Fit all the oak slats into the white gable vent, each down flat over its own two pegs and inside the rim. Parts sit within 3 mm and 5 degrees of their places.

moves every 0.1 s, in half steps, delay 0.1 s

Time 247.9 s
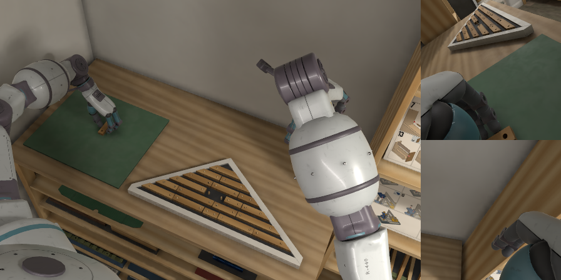C551 R567705433500600501578499562119t521486652i530630654m506630655e578710323 L412840543500600500410500543024t521464654i533419655m509419654e357746461

Lt500501500
Lt500498500i500502500m500502500
Lt500494500i500505500m500505500
L500502500
L500502500t500493500i500505500m500505500
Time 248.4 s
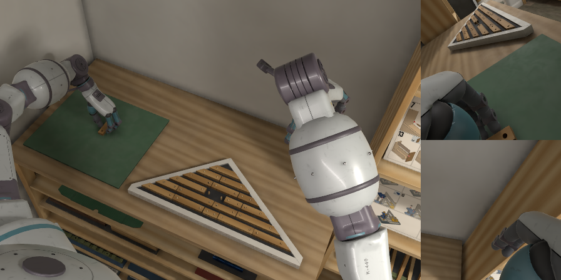C551 R567705433500600501578499562119t521486652i530630654m506630655e578710323 L412840543500600500410500543019t521463654i533422655m509423655e357746461

Lt500496498i500501499m500501499
Lt500494498i500502499m500501499
hold
hold
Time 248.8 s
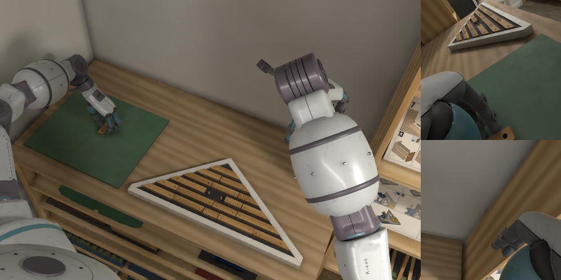C551 R567705433500600501578499562119t521486652i530630654m506630655e578710323 L412840543500600500410500543019t521462654i534423655m509423655e357746461

Lm500502499
hold
L500500500
L500496500
L499488502
L499476502
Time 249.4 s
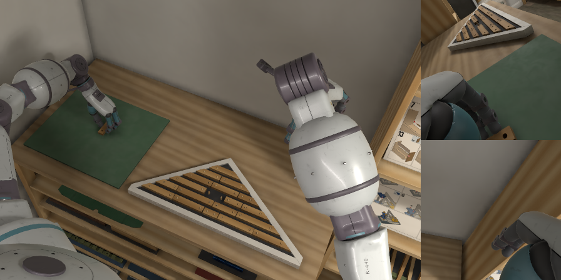C551 R567705433500600501578499562119t521486652i530630654m506630655e578710323 L412839543500600500410500543018t521462654i534423655m509422654e356746461

L502468499
L513460489500506500500
L529456477500512500500
L550462462500522500500
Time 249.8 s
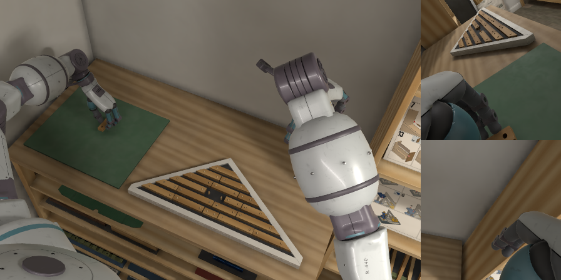C551 R567705433500600501578499562119t521486652i530630654m506630655e578710323 L414832542500600500411500545018t521462654i534423655m509422654e354744460

L568474448500530500500
L588484435498538499500t501495499e518494509
L599488426498544499500e529498514
L604492423498546499500e539504517
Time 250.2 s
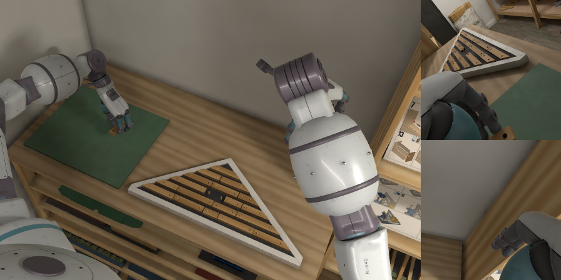C551 R567705433500600501578499562119t521486652i530630654m506630655e578710323 L430826530500600501424499565018t521462654i534423655m509422654e354742461

L602494422498544499500
L603498420498544499500
L601500420498546499500
L602498422498546499500e570512523
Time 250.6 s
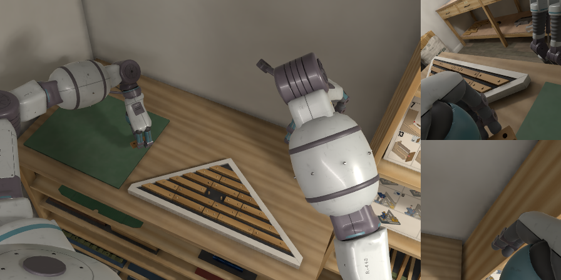C551 R567705433500600501578499562119t521486652i530630654m506630655e578711323 L454825511500600501454499589018t521462654i534422655m509422654e366744465

L602498422498544501500e575510521
L604500423498544501500e583514521
L602502422498544499500e586516517
L601506420498546499500e591516515
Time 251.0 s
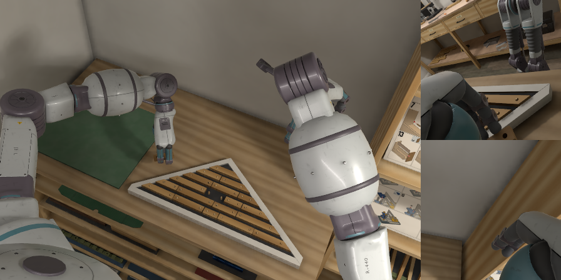C551 R567706433500600501578500562119t521486652i530630654m506630655e579711323 L476826494500600500485500599018t521462654i534422655m509422654e383747470

L602502422498544499500e599514510
L602506422500544500500e606516506
L600506424500544500500e607516502
L592506428500540500500e602514499
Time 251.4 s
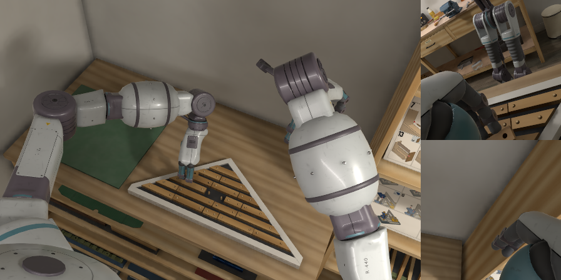C551 R567705433500600501578499562119t521486652i530630654m506630655e578710323 L495826480500600500515500599018t521462654i534422655m509422654e399749471

L579506437500534500500e593512494
L563500453500528500500e574506493
L547498465500522500500e558504493
L528504474500514500500e539506494
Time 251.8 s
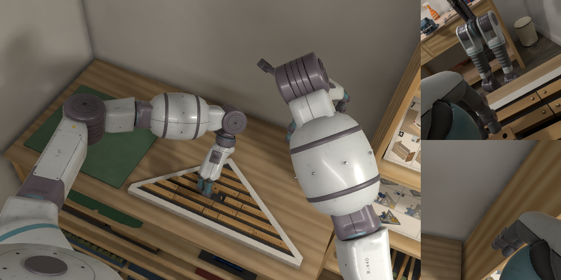C551 R567705433500600501578499562119t521486652i530630654m506630655e578710323 L511827468500600500538500592018t521462654i534422655m509422654e419751471

L518502486500508500500e522502496
L510498494
L503502497
hold
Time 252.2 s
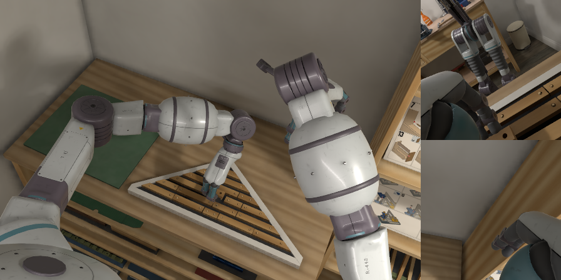C551 R567705433500600501578499562119t521486652i530630654m506630655e578711323 L515827465499600500543500590018t521462654i534422655m509422654e425752470

hold
hold
hold
L501502504501502498500
L504506507503502497500
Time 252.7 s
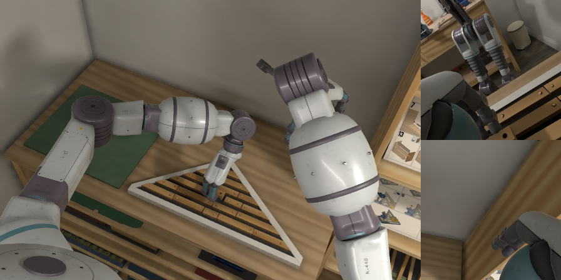C551 R567705433500600501578499562119t521486652i530630654m506630655e578710323 L515827465500600500543500590018t521462654i534422655m509422654e425752470

L504512507505502495500
L504516507505502495500
L502518507
L501520502
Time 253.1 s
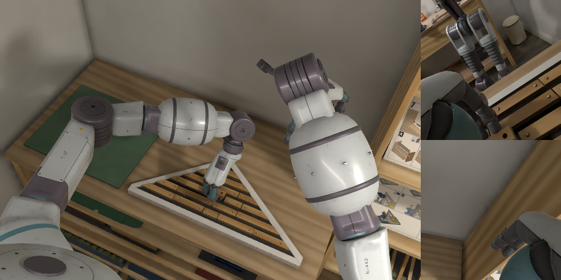C551 R567705433500600501578499562119t521486652i530630654m506630655e578711323 L516830467503600503544496589018t521462654i534422655m509422654e425753470

L500518500502500501500
L500514500
L500510500
L501508498
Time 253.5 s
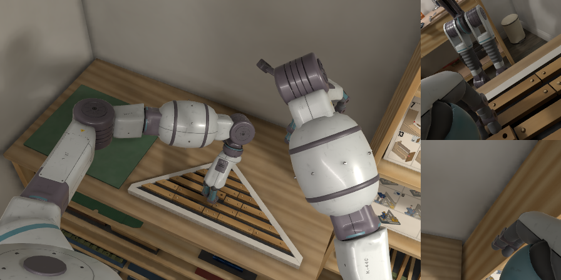C551 R567705433500600501578499562119t521486652i530630654m506630655e578711323 L516833467503600504544495589018t521462654i534422655m509422654e425754469

L501506498
hold
L500504500
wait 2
Lt501498500i500501500m500501500
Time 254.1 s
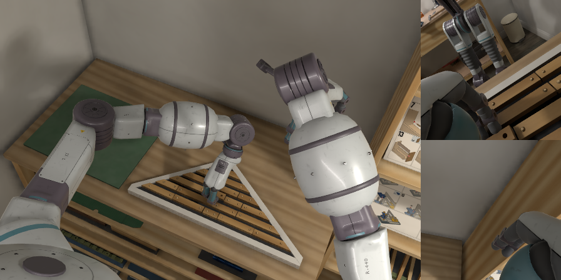C551 R567705433500600501578499562119t521486652i530630654m506630655e578711323 L516834467503600505544495589018t522462654i534422655m509423654e425755469

L500502500t500501500i500501500m500501500
L500500500i500499500m500499500
L500498500t500501500
L500490500t500501500i500498500m500498500
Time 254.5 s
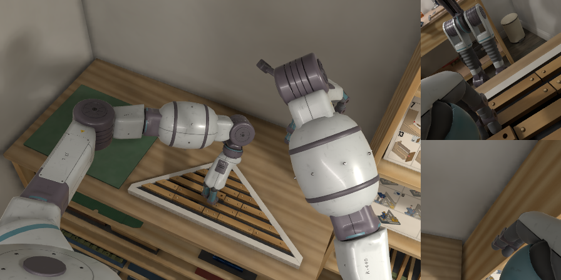C551 R567705433500600501578499562119t521486652i530630654m506630655e578711323 L516834467503600505544495589021t522463654i534421655m509422655e425755469

L500482500t500501500
L500478500t500502500i500498500m500498500
L502478501e501484502
L510474501498504499500
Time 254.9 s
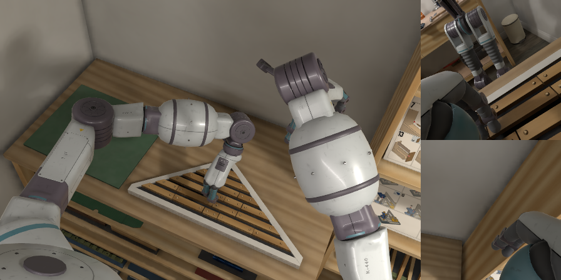C551 R567705433500600501578499562119t521486652i530630654m506630655e578710323 L516830467503600504544495589025t521465654i534419655m509419655e425753470

L525468501498510501500
L546454500498518501500
L566436500499524502500
L582426497499528504500e599462477
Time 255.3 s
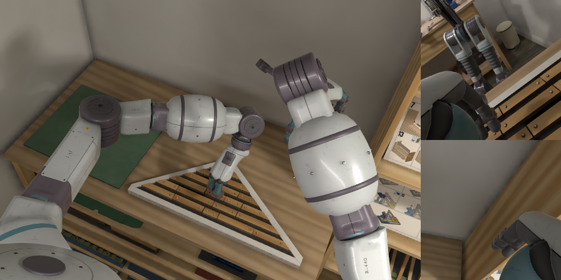C551 R567705433500600501578499562119t521486652i530630654m506630655e578710323 L525820467503600502555496584025t521465654i534419655m509419655e435749468

L588430495499532504500e616438470
L584440496499532504500e611426464
L571450499499528502500e595442462
L552468500499520502500e572468466
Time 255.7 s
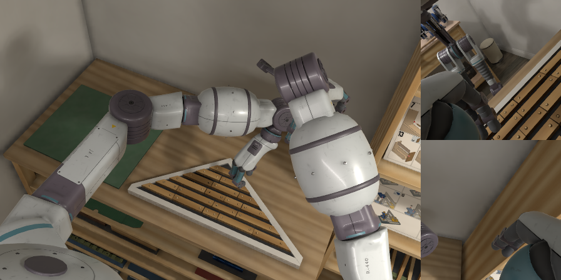C551 R567705433500600501578499562119t521486652i530630654m506630655e578710323 L540808466501600500571499571025t521465654i534419655m509419655e453739463

L537480500499514502500e554476471
L525488501502510501500e536478481
L516494500502506501500e522482487
L508496502500504500500e512488493
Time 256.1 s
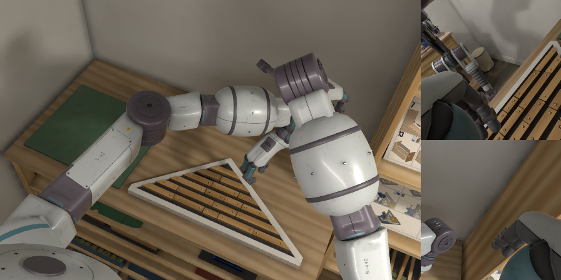C551 R567705433500600501578499562119t521486652i530630654m506630655e578710323 L548804466500600500577500563025t521465654i534419655m509419655e466733457

L504498499
hold
L500502500
hold
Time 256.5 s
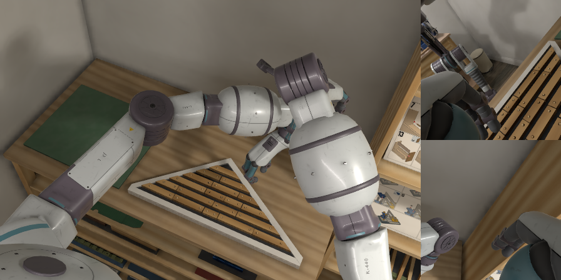C551 R567705433500600501578499562119t521486652i530630654m506630655e578711323 L549803466500600500578500562025t521465654i534419655m509419655e468732456

hold
hold
hold
hold
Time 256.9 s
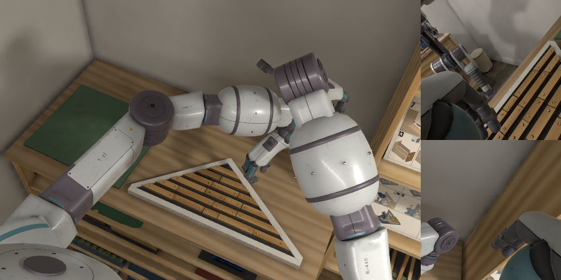C551 R567705433500600501578499562119t521486652i530630654m506630655e578710323 L549803466500600500578500563025t521465654i534419655m509419655e468732456

hold
hold
hold
